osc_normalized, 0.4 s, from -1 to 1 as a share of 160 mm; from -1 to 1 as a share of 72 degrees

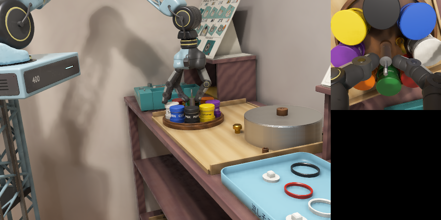R 539 346 103, 0 0 -100, -100 5 0, 19, tips 0 -22 175, 30 94 176, 0 20 177, -30 95 176. Camera 700 -926 402, -20 95 -26, 98 18 -7

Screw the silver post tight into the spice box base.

[0.001, -0.001, 0.000, 0.000, 0.000, 0.000, 0.68, 0.000, -0.011, 0.002, 0.000, 0.099, -0.051, 0.000, 0.010, 0.003, 0.000, 0.099, -0.051]
